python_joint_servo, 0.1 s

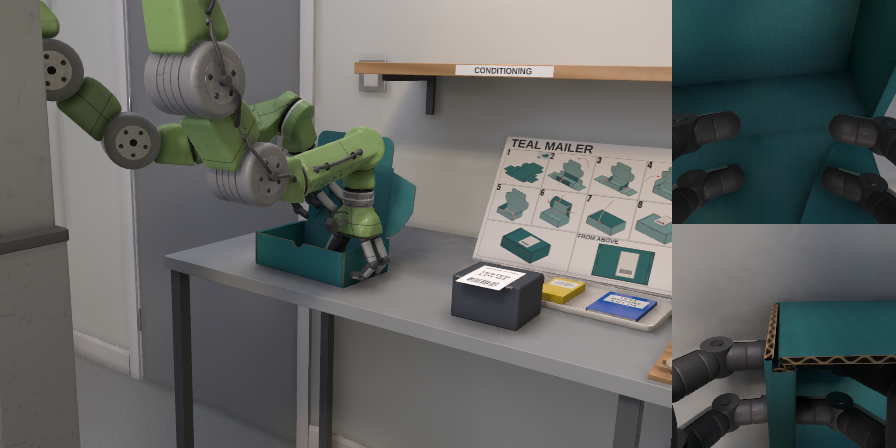R joints 0 8 17 74 141 120 51, 516 -188 810, 2 3 -100, 2 100 3, 6, tips 19 -12 126, 18 10 125, -18 10 124, -18 -12 126. L joints -31 17 17 71 135 97 82, 608 -42 897, 47 2 -88, 13 99 9, 49, tips 18 33 131, 18 -33 131, -18 -32 131, -18 32 131. Torso joints 773. Base. Camera -557 -908 1211, 79 57 -22, 58 -81 2
right.servo_j([-0.003, 0.134, 0.290, 1.288, 2.462, 2.092, 0.891])
right.gripper.move(0.006)
right.move_thumb(0.019, -0.012, 0.126)
right.move_index(0.018, 0.010, 0.125)
right.move_middle(-0.018, 0.010, 0.124)
right.move_ring(-0.018, -0.012, 0.126)
left.servo_j([-0.539, 0.296, 0.293, 1.231, 2.363, 1.686, 1.435])
left.gripper.move(0.049)
left.move_thumb(0.018, 0.033, 0.131)
left.move_index(0.018, -0.033, 0.131)
left.move_middle(-0.018, -0.032, 0.131)
left.move_ring(-0.018, 0.032, 0.131)
torso.move(0.773)
base.move(0.000, 0.000, 0.000)

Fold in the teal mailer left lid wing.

right.servo_j([-0.002, 0.136, 0.279, 1.278, 2.472, 2.077, 0.891])
right.gripper.move(0.000)
right.move_thumb(0.019, -0.003, 0.121)
right.move_index(0.018, -0.005, 0.116)
right.move_middle(-0.018, -0.004, 0.116)
right.move_ring(-0.018, 0.005, 0.115)
left.servo_j([-0.535, 0.315, 0.285, 1.213, 2.374, 1.671, 1.434])
left.move_ring(-0.018, 0.030, 0.131)
